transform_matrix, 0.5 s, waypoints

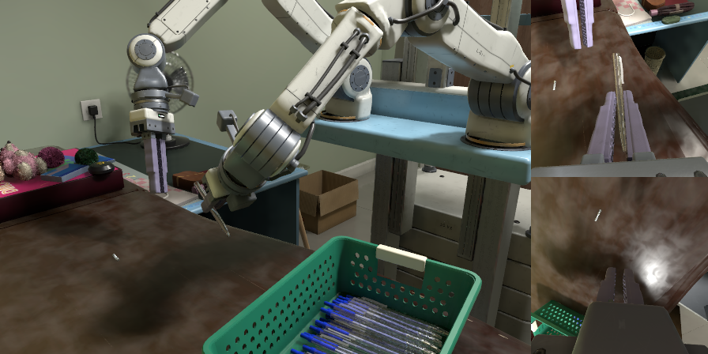R 799 -205 112, 20 32 -93, -89 -35 -31, 10. L 767 -85 103, -19 -77 -61, -98 20 5, 10. Camera 1161 473 387, -64 -69 -33, -73 69 -2
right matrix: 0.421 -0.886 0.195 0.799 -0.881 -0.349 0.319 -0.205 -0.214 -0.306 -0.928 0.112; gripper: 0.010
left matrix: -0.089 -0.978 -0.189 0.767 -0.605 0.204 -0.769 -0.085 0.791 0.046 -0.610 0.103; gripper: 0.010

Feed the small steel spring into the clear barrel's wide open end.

right matrix: 0.103 -0.991 0.088 0.869 -0.918 -0.061 0.392 -0.221 -0.383 -0.121 -0.916 0.074; gripper: 0.019
left matrix: -0.088 -0.978 -0.190 0.767 -0.605 0.204 -0.769 -0.086 0.791 0.047 -0.610 0.103; gripper: 0.007
